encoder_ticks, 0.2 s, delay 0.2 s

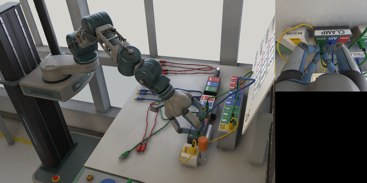R joints -17 51 50 66 -25 30 -59, 800 -197 941, 61 2 -79, 56 69 45, 11, tips 0 -18 156, 19 0 156, 0 12 153, -11 0 152. Torso joints 582. Base. Camera 953 -899 1634, -37 72 -59, 92 38 -12
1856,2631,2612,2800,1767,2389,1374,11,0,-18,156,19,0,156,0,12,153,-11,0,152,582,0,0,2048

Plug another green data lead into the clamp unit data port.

1856,2630,2619,2801,1770,2381,1370,0,0,7,141,-18,0,129,0,-16,132,15,0,133,582,0,0,2048
